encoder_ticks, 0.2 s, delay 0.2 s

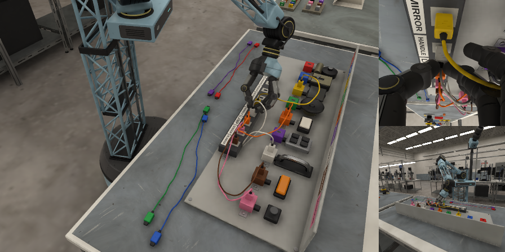R joints 56 56 51 108 -82 72 57, 616 -336 95, -16 -48 -86, 95 -31 0, 3, tips 0 -15 176, 30 38 178, 0 11 177, -30 39 179. Torso joints 634. Base. Camera 528 -1200 773, -13 71 -69, 98 18 0
2688,2691,2629,3278,1113,2868,2700,3,0,-15,176,30,38,178,0,11,177,-30,39,179,634,0,0,2048

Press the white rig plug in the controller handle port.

2688,2694,2627,3278,1112,2866,2700,44,0,-42,180,30,38,178,0,23,173,-30,39,178,634,0,0,2048
